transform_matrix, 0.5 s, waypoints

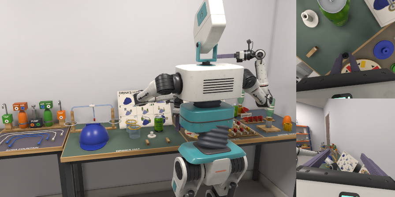R 350 -235 552, 58 81 -7, 81 -58 -7, 128. L 404 16 39, 0 0 -100, 79 -61 0, 25. Base. Camera -1085 631 693, 93 -25 -26, -26 -97 -1
right matrix: 0.101 0.811 0.576 0.350 0.013 -0.580 0.815 -0.235 0.995 -0.075 -0.069 0.552; gripper: 0.128
left matrix: 0.608 0.794 0.002 0.404 0.794 -0.608 -0.001 0.016 0.000 0.002 -1.000 0.039; gripper: 0.025
base: 0.000 0.000 0.000

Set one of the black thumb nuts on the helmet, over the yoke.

right matrix: 0.101 0.811 0.576 0.350 0.014 -0.580 0.815 -0.234 0.995 -0.075 -0.070 0.552
left matrix: 0.312 0.950 0.001 0.396 0.950 -0.312 -0.001 0.127 0.000 0.001 -1.000 0.091; gripper: 0.000
